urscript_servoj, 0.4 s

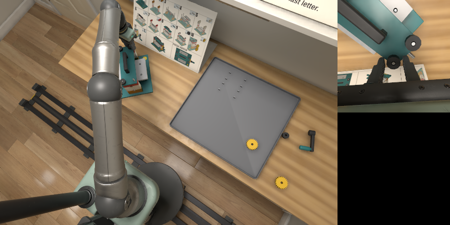R joints -24 51 20 59 -16 73 -137, 597 367 138, 0 0 -100, 3 100 0, 35. Torso joints 468. Base. Camera 267 -207 958, 17 27 -95, 54 -83 -14
servoj([-0.4153, 0.8859, 0.3519, 1.0216, -0.2853, 1.2782, -2.3843])
rq_move(174)
set_torso([0.468])
set_base([0.000, 0.000, 0.0000])

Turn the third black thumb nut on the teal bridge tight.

servoj([-0.4133, 0.8864, 0.3553, 1.0215, -0.2882, 1.2786, -2.4064])
rq_move(218)
